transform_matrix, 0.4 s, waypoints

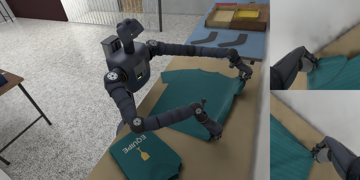R 679 -111 49, 4 0 -100, 99 12 4, 0, tips 14 40 124, 23 53 126, 5 52 126, -13 47 122, -28 49 109. L 711 383 97, 5 1 -100, -99 -12 -5, 0, tips 15 -39 125, 22 -52 126, 3 -48 125, -12 -47 122, -27 -49 109. Base. Camera 751 -745 942, -52 54 -66, 79 59 -15
right matrix: -0.116 0.992 0.040 0.679 0.993 0.116 0.003 -0.111 -0.001 0.040 -0.999 0.049; gripper: 0.000; thumb: 0.014 0.040 0.124; index: 0.023 0.053 0.126; middle: 0.005 0.052 0.126; ring: -0.013 0.047 0.122; little: -0.028 0.049 0.109
left matrix: 0.116 -0.992 0.049 0.711 -0.993 -0.116 0.008 0.383 -0.002 -0.049 -0.999 0.097; gripper: 0.000; thumb: 0.015 -0.039 0.125; index: 0.022 -0.052 0.126; middle: 0.003 -0.048 0.125; ring: -0.012 -0.047 0.122; little: -0.027 -0.049 0.109
base: 0.000 0.000 0.000

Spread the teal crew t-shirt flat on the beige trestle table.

right matrix: -0.117 0.987 0.109 0.665 0.993 0.116 0.013 -0.113 0.000 0.110 -0.994 0.063; thumb: 0.022 0.083 0.097; index: 0.018 0.025 0.111; middle: 0.005 0.039 0.118; ring: -0.012 0.047 0.122
left matrix: 0.085 -0.991 0.107 0.675 -0.996 -0.085 0.011 0.381 -0.002 -0.107 -0.994 0.137; thumb: 0.021 -0.086 0.097; index: 0.018 -0.023 0.111; middle: 0.006 -0.036 0.118; ring: -0.012 -0.048 0.122; little: -0.028 -0.049 0.109
base: 0.000 0.000 -0.001
